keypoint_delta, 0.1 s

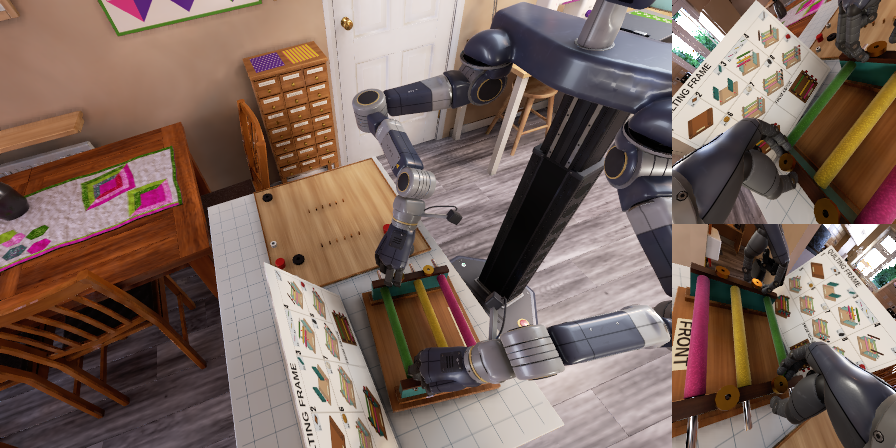R 84 734 446, 0 100 1, -48 1 -88, 32, tips 14 23 124, 23 70 125, 6 70 125, -10 40 66, -21 39 59. L 129 734 204, 1 100 -1, 99 -1 -15, 32, tips 15 -24 124, 24 -71 126, 6 -70 125, -10 -40 66, -21 -39 60. Base. Camera 1715, -8 76 65, 99 10 0

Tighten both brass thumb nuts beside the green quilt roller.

R499500500485500508516500488t500500500i500500500m500500500r500499499l500500500 L500500499493501518502500484t500500500i500501500m500501500l500500500 B500500500
